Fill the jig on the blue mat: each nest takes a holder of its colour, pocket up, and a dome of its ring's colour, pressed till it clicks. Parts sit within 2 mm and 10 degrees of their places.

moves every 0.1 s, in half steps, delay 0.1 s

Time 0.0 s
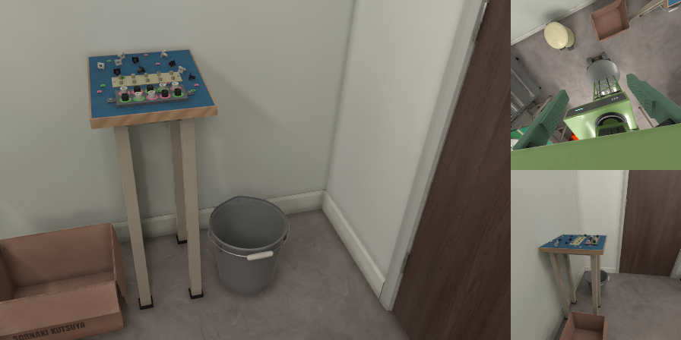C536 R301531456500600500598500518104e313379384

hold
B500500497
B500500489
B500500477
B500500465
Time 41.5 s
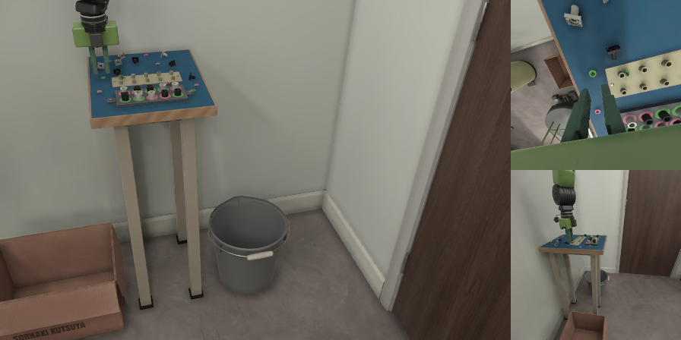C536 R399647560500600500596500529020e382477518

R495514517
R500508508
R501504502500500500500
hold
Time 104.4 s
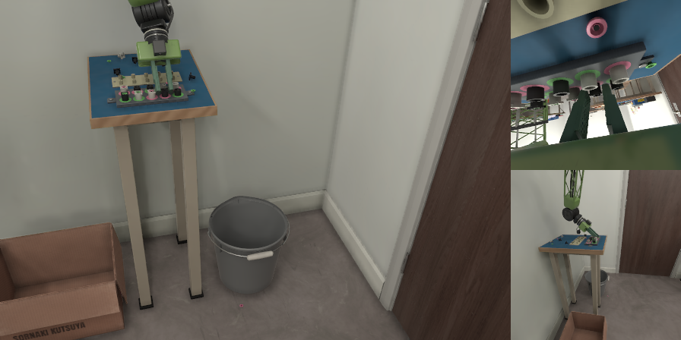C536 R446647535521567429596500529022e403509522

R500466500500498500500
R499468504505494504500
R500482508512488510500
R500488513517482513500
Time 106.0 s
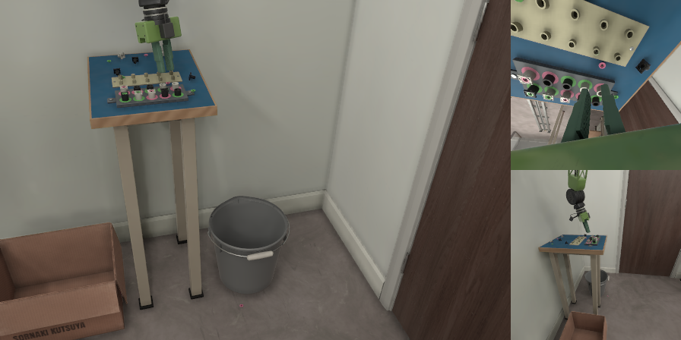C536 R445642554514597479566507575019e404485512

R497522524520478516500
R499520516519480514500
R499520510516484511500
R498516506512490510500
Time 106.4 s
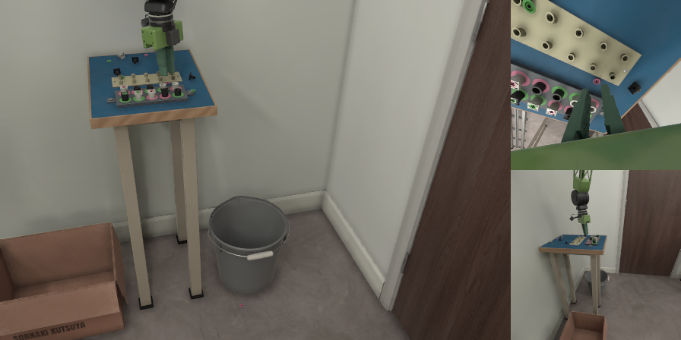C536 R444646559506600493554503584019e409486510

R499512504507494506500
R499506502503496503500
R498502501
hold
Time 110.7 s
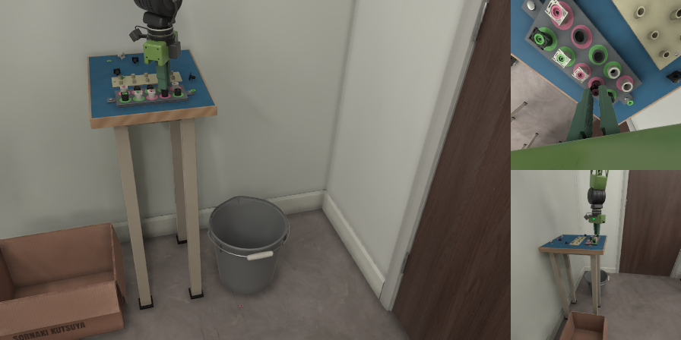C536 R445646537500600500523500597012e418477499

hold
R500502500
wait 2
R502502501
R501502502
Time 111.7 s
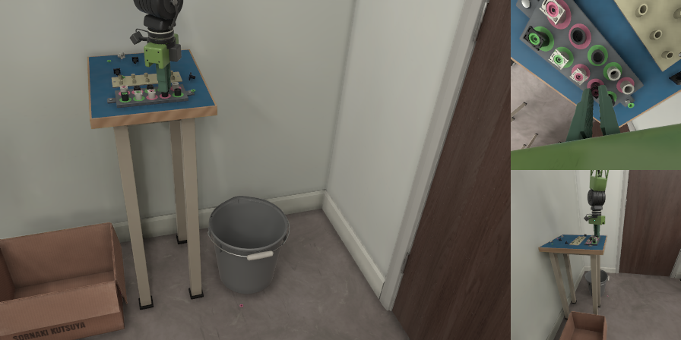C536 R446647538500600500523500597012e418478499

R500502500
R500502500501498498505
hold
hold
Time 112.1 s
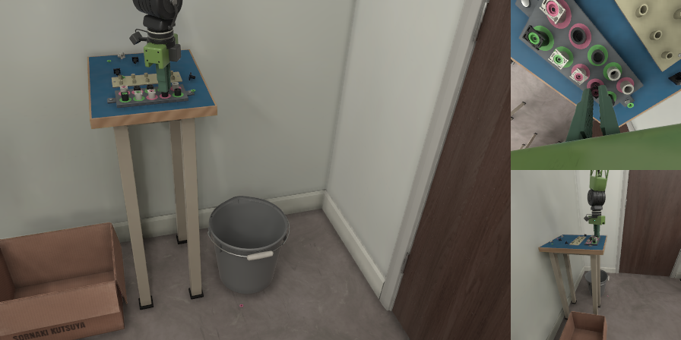C536 R446647538500600500522499598013e418478500

hold
hold
R500496500
R500490500
R500486500
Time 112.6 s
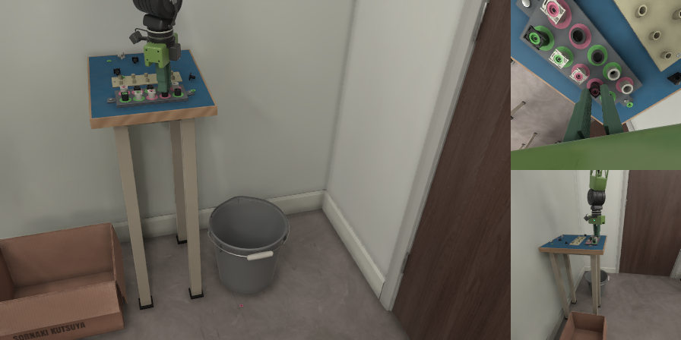C536 R446646538500600500522500598017e418478499

R500488500500500500483
R500498500
R500504500
R500506500
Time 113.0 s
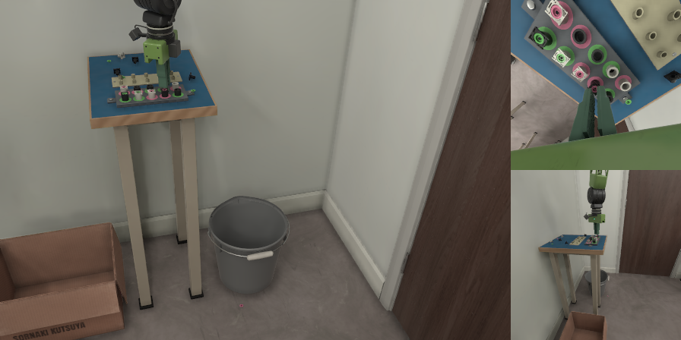C536 R446645538500600500522500598001e417476499

R500506500
R500508500
R500508500
hold
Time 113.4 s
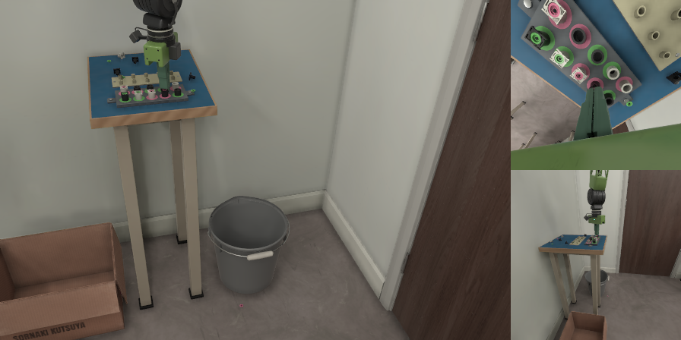C536 R446646538500600500522500598000e418477499

R500504500
R500504500
R500504500
hold
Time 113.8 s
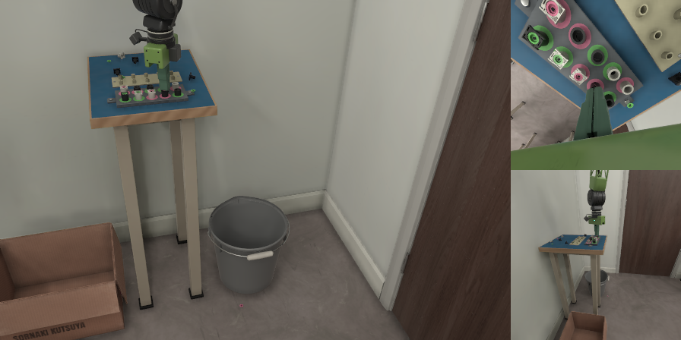C536 R446647538500600500522500598000e418478500

hold
R500502500
R500504500
R500510500
R500514500
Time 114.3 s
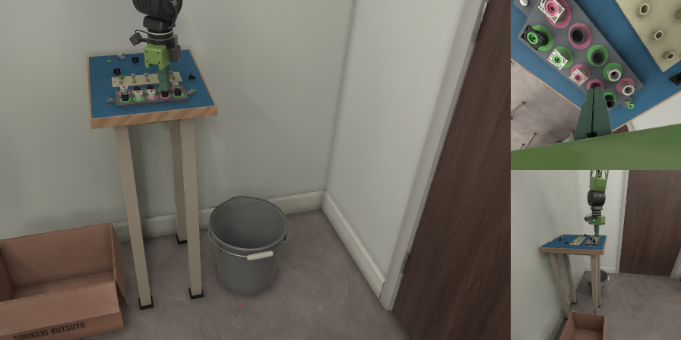C536 R446648538500600500522500598000e418479500

R500520500
R500526500
R500528500
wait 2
R500510500
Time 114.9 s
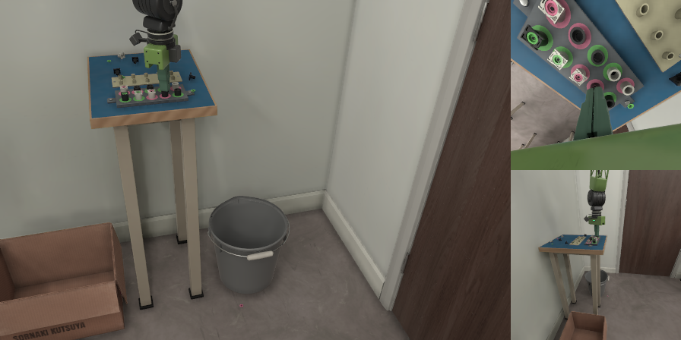C536 R446648538500600501522499598000e418479500

R500492500498500499500
R505480510498494493500
R512474524500488485500
R521480548500484479500
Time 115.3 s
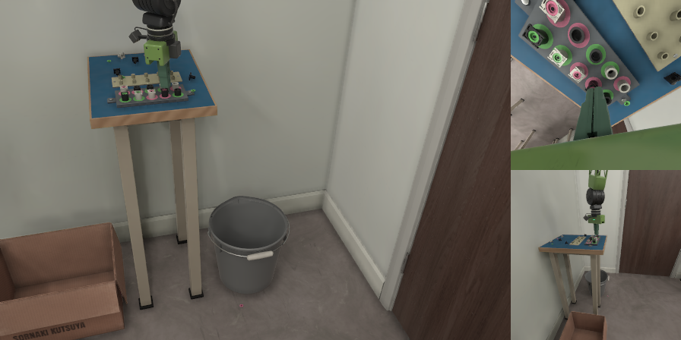C536 R446646538502600500520500598000e417477500

R529486565499482477528
R534492577499482477500
R536498582499482477500
R538504584499480477500
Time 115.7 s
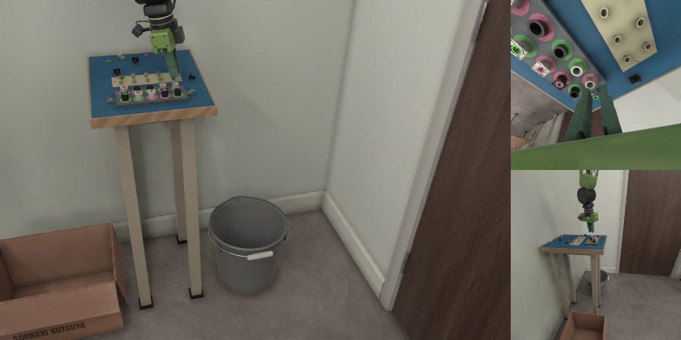C536 R453642554520598501505498600021e410479505

R535510579499480477500
R526514560501482477500
R518514539502484480500
R510512522500490485500
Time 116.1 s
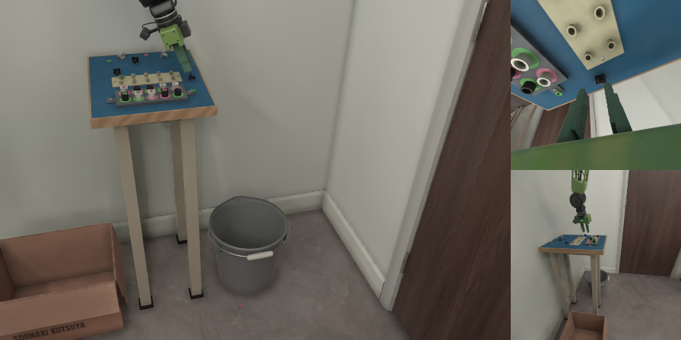C536 R459645568536593504491500600028e406487512

R505510510500494492500
hold
R501502498
hold
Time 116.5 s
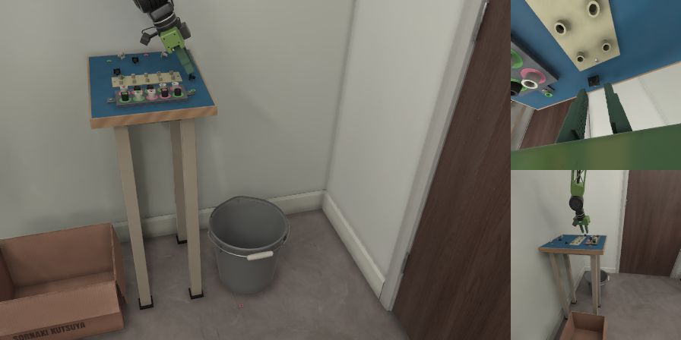C536 R460646570540591505487500599028e405490514

hold
R500508500500502500500
R500514500500504500500
R500518500
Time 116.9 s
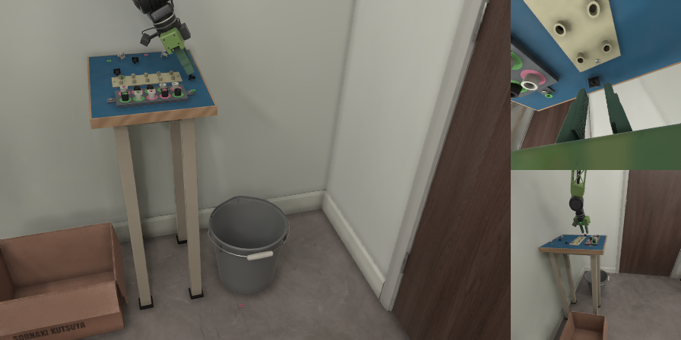C536 R460647570540591505488500599028e405491514

R500518500
R500516500
R500512500
R500508500
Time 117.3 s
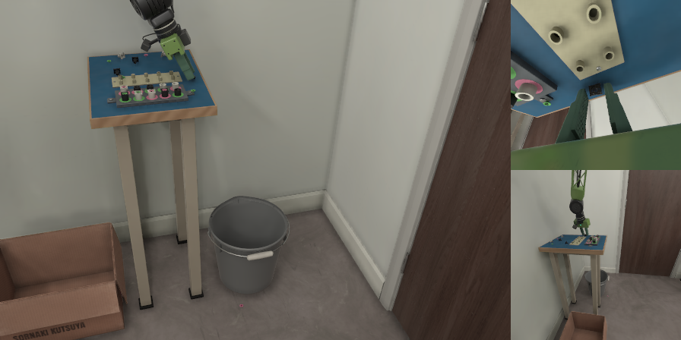C536 R460651570540591505489500599028e405494515

hold
hold
R500500500500500500486
hold
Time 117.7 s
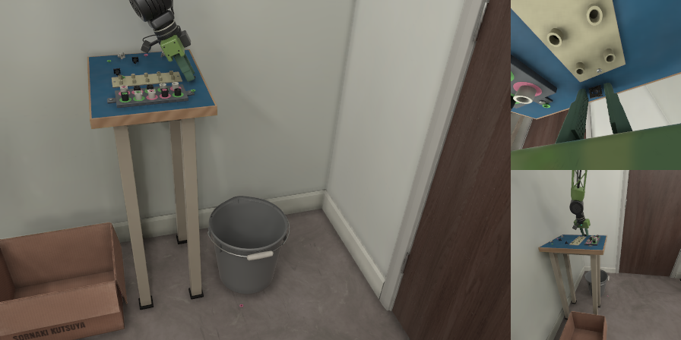C536 R460652570540591505489500599028e405495515

hold
hold
hold
R500492500
R500482500502502501500
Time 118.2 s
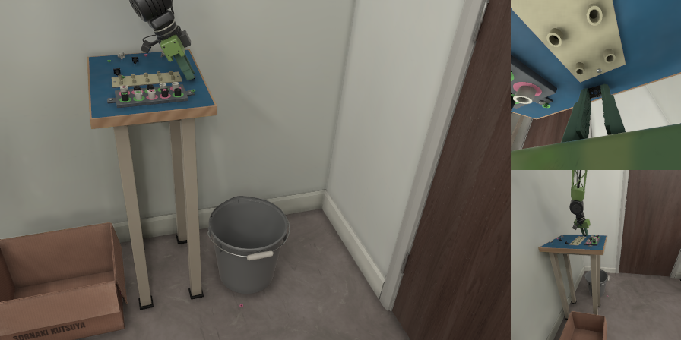C536 R460652570540591505489500599019e405495515

R498476499509506505500
R495478496516512509500
R490480491521516515500
R484480489524518518500
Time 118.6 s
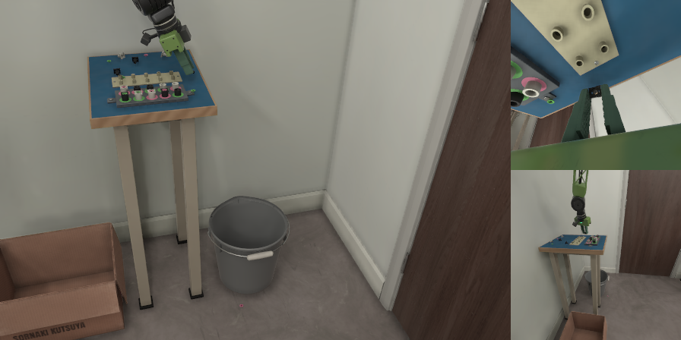C536 R459647570537592510495491600019e406490513

R479480487525520520500
R474484482525522522500
R473488479522522523500
R469488476522520523500
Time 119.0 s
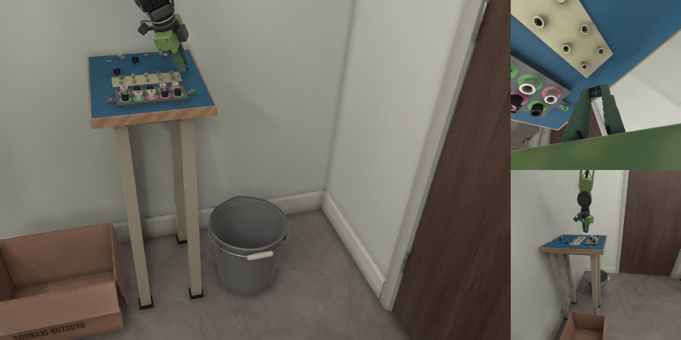C536 R455643567527594521511475596019e409482507

R466490473520520523500
R465492471520522525500
R463494470517522526500
R461496470517522528500
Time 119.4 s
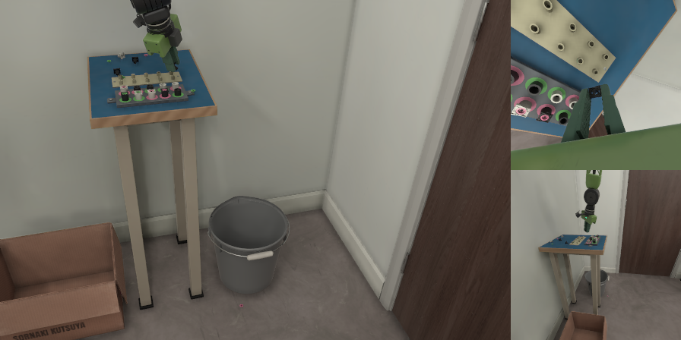C536 R449641562515593533532464588019e413476502

R463496470517522528500
R465496471515522527500
R464498473513522527500
R464500473512522529500
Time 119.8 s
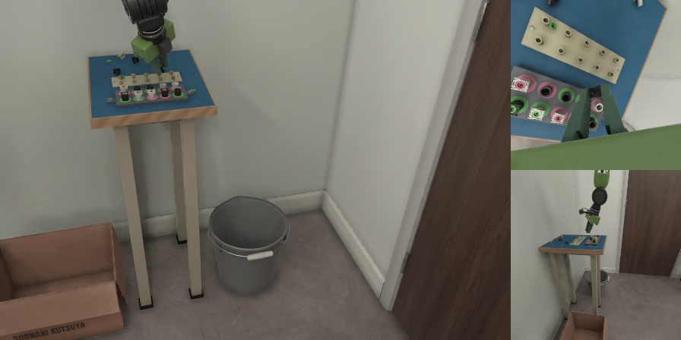C536 R440640555501590544556463574019e417473498

R468500474514522529500
R470500474512522529500
R471502479512522529500
R473504479512522529500
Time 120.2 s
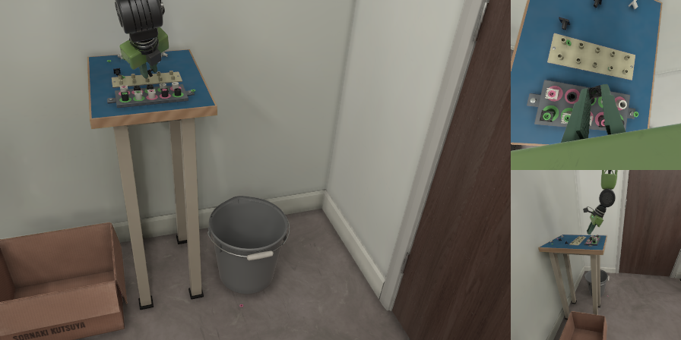C536 R433639550491584553575471559019e421474495

R478506481512522529500
R480506484512520531500
R481506488512520531500
R484506489510520528500
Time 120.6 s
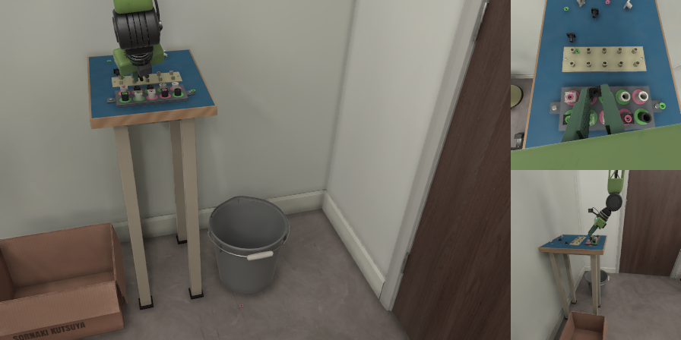C536 R428641546482576562589485544019e426477493

R490504493510518524500
R495506496509514519500
R496506499506510514500
R498504499503506509500
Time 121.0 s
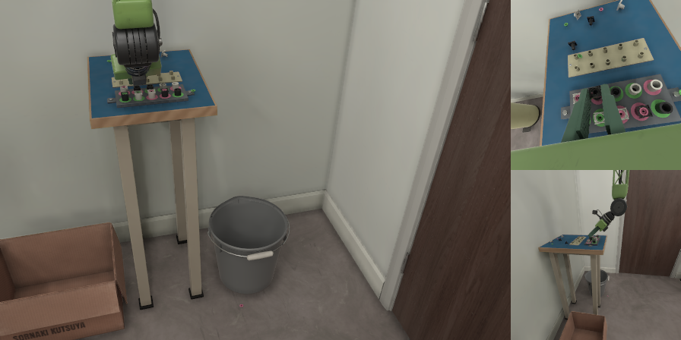C536 R426642544479568570595498531019e431483492

hold
R500502500
R500502500
hold
hold
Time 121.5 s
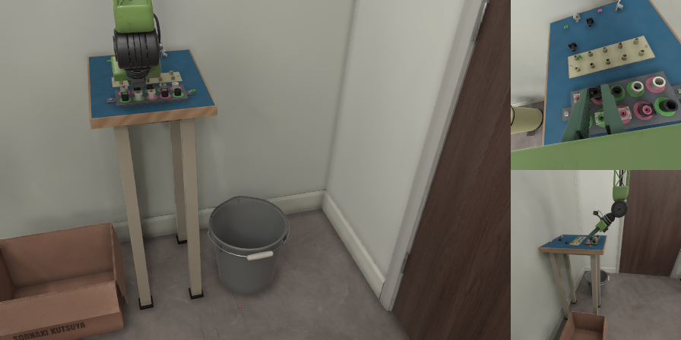C536 R425642544478567571595500530019e432485492

hold
R500502500
R500506500
R500510500
R500512500
R500512500
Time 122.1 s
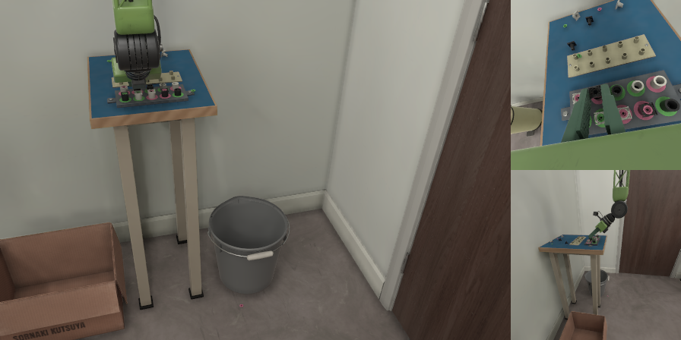C536 R425643544478567571595500530019e433486492

R501514498
R500512500
R500510500
R500508500500500500510
